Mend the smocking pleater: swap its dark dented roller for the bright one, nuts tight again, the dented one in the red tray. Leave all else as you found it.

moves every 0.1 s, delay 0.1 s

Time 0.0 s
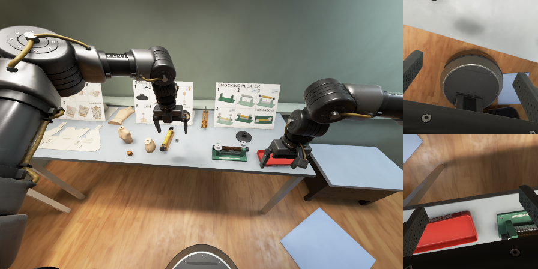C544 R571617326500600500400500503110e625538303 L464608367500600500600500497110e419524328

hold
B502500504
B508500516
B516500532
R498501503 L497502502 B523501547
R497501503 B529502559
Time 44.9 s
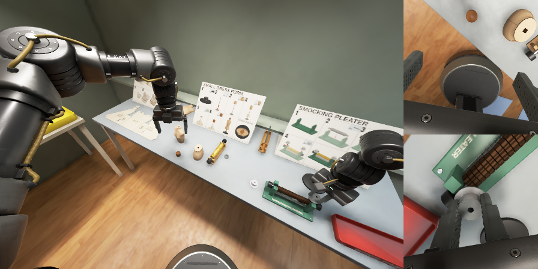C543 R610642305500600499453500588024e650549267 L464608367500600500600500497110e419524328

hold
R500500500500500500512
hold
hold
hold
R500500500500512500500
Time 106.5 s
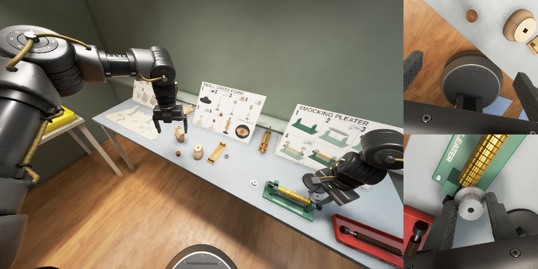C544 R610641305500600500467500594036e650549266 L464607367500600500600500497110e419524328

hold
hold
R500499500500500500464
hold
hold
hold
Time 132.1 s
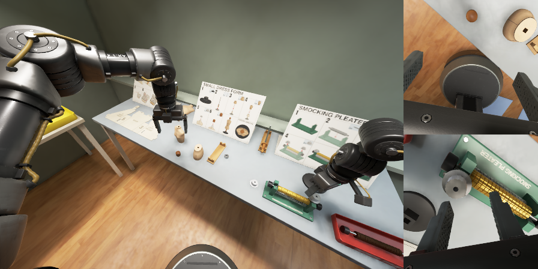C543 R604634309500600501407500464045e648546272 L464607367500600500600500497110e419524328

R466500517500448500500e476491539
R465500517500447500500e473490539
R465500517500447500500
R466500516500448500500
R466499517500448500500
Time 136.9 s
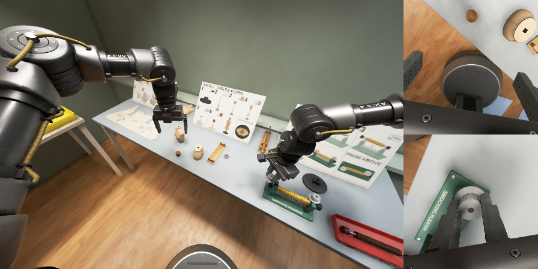C544 R571634322500600500468499595024e621534306 L464608367500600500600500497110e419524328

R512507489499463500500e515516490
R507510495499472500500
R503507499500484500500
hold
R499500499
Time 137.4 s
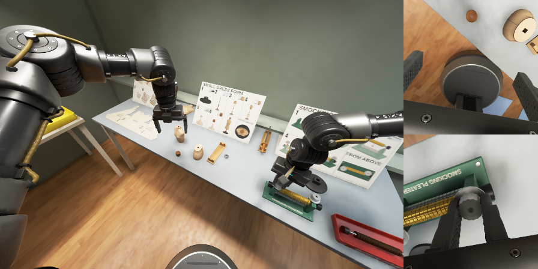C544 R577637317500600500420500560024e628539301 L464607367500600500600500497110e419524328

R499500499500500500500
hold
R500503500
R500506500
R500508500
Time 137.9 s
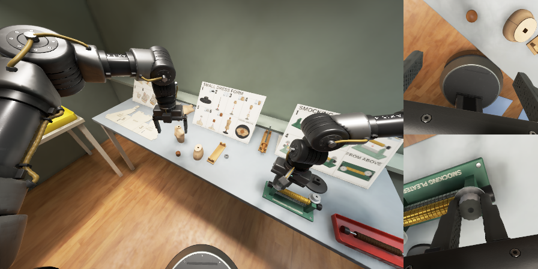C544 R577638317500600500420500560024e628540301 L464607367500600500600500497110e419524328

R500508500
R500506500
R500504500500504500500
R500502500500523500500
R500502500500544500500
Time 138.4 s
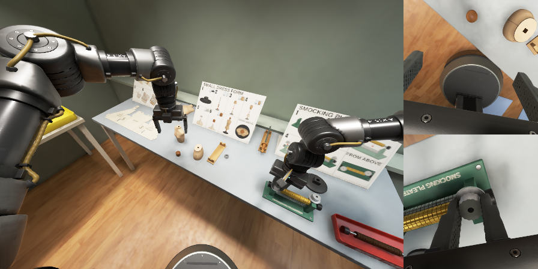C544 R577641317500600500421500561024e628542302 L464607367500600500600500497110e419524328

R500502500500555500500e499500501
R500502500500558500500
R500502499500557500500
R500502499500557500500
R500502499500558500500e499500501
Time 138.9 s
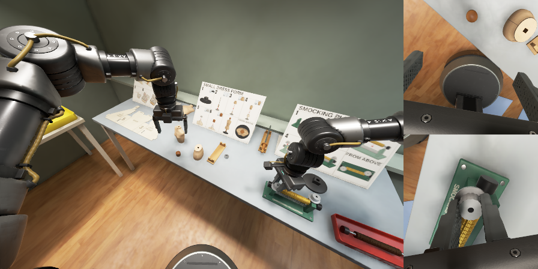C543 R577641317500600500501500600024e628543302 L464608367500600500600500497110e419524328

R500502499500557500500
R500502499500557500500
R500502499500557500500
R500502499500558500500e501501500
R500502499500558500500
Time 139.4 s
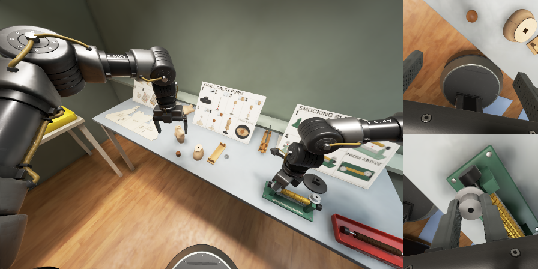C544 R577641317500600500587500549024e628544302 L464608367500600500600500497110e419524328

R500502499500558500500
R500502499500558500500e501500500
R500502499500557500500
R500502499500558500500
R500502499500558501500e500502499
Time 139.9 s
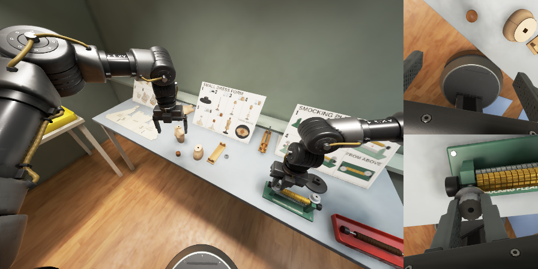C543 R577641317500600500580500440024e628544302 L464608367500600500600500497110e419524328

R499502499500557501500
R499502499500557500500
R499502499500557500500
R499502499500557500500e500500501
R499502499500558500500
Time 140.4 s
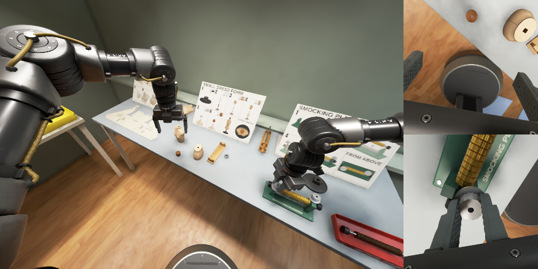C544 R577641317500600500488500401024e628544302 L464607367500600500600500497110e419524328

R499502500500557500500
R500502500500557500500
R500502500501558500500e500501500
R500502500500555500500
R500502500500534500500
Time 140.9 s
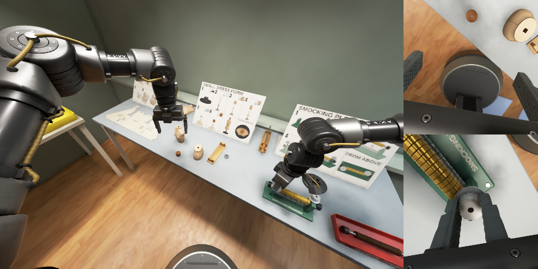C543 R577641317500600500413500451024e628545302 L464608367500600500600500497110e419524328

hold
R500502500500503500500
hold
hold
R500502500500500500512
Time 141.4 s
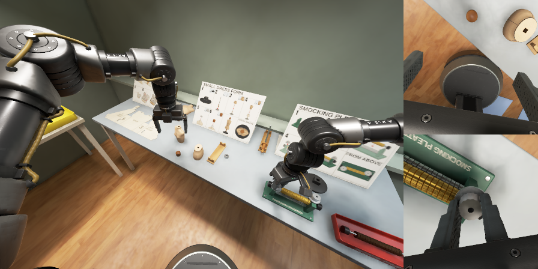C543 R577641317500600500402500480024e628545302 L464607367500600500600500497110e419524328

hold
hold
hold
R500499500500496500500
R500499500500478500500
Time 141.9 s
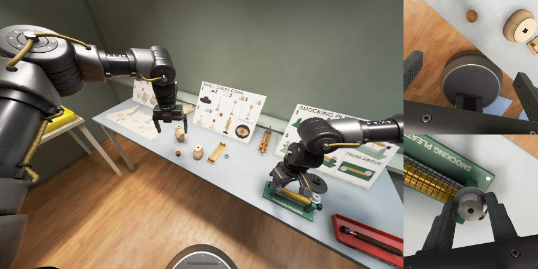C544 R577642317500600500402500479036e628545302 L464607367500600500600500497110e419524328

R500500500500459500500e498497501
R500500499500449500500
R500499500500447500500
R500499500500447500500
R500499500500447500500e500498500
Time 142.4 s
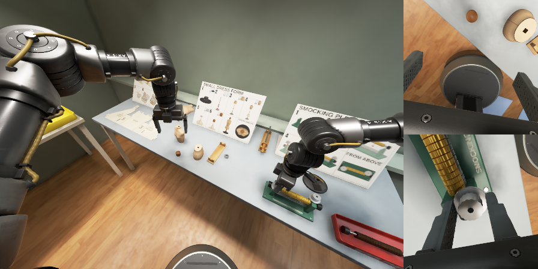C544 R577641317500600500446500416036e628544302 L464607367500600500600500497110e419524328

R500500499500447500500
R500500500500447500500
R500500500500446500500e500498500
R500499500500447500500
R500499500500447500500
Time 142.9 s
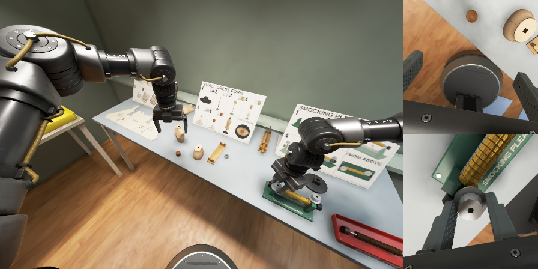C544 R577641317500600500540500408036e628544302 L464607367500600500600500497110e419524328

R500500500500446500500e501498500
R500500500500446500500
R500500500500447500500
R499500500500447500500
R500500500500447501500e500498499
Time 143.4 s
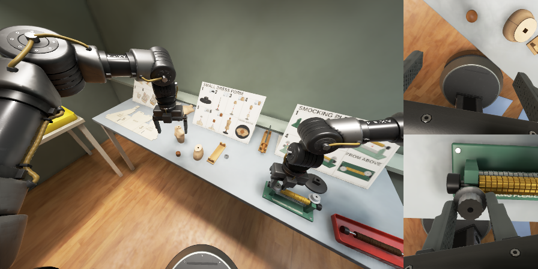C544 R577642317500600500598500483036e628544302 L464608367500600500600500497110e419524328

R500500500500447501500
R500499500500447500500
R500500499500447500500
R500500499500447500500e498498501
R500500500500447500500
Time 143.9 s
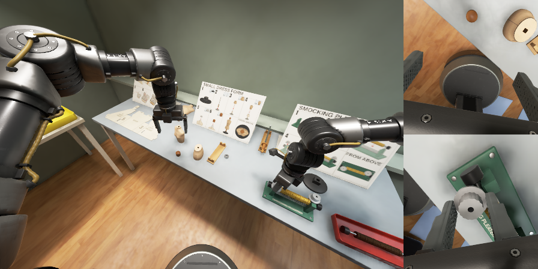C544 R577641317500600499569500572036e628544302 L464607367500600500600500497110e419524328

R500499500500447500500
R500500500500447500500e500499500
R500500500500447500500
R499500500500447500500
R499500500500447500500e499498501
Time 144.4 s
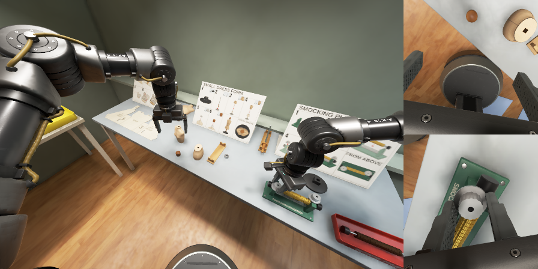C544 R577641317501600500479500598036e627543302 L464607367500600500600500497110e419524328

R500500500500447500500
R500500500500450500500
R500500499500468500500
R500500500500488500500
hold
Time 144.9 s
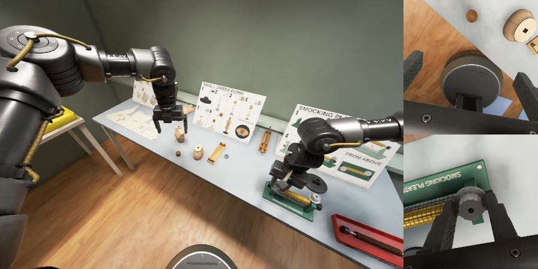C544 R577641317500600500416500555036e627543302 L464608367500600500600500497110e419524328

R500500500500500500464
hold
hold
hold
R500500499500504500500
